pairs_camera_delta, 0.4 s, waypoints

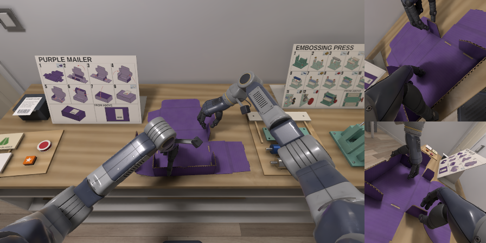R 111 16 762, -7 71 70, -100 -7 -3, 18, tips 15 30 125, 24 63 125, 6 63 125, -10 40 66, -22 39 60. L -39 151 685, -4 85 52, -12 51 -85, 96, tips 15 12 122, 23 -105 124, 6 -106 125, -10 -40 66, -21 -39 60. Base. Head 0 50. Camera 658, 0 -64 -77

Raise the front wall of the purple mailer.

R: position x=+0 y=+4 z=+7 rotation rx=-0.1 ry=+0.0 rz=+0.0 grip=-18 thumb thumb_x=+0 thumb_y=+10 thumb_z=+0 index index_x=+0 index_y=-10 index_z=+0 middle middle_x=+0 middle_y=-9 middle_z=+0 ring ring_x=+0 ring_y=+0 ring_z=+0 little little_x=+0 little_y=-1 little_z=-1 | L: position x=-1 y=+4 z=+6 rotation rx=-0.6 ry=-0.5 rz=-0.1 thumb thumb_x=-1 thumb_y=-5 thumb_z=+1 index index_x=+0 index_y=+0 index_z=+0 middle middle_x=+0 middle_y=-5 middle_z=+0 ring ring_x=+0 ring_y=+0 ring_z=-1 little little_x=+0 little_y=+0 little_z=-1 | base forward=+0 left=+0 turn_left=+0.0
